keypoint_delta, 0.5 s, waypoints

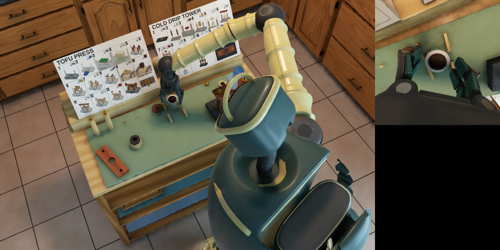R -164 1542 1177, 0 100 -1, 98 0 -18, 75. Base. Camera 1627, -5 83 55, 100 6 0

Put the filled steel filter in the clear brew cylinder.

R500503500530500495470500505 B500500500
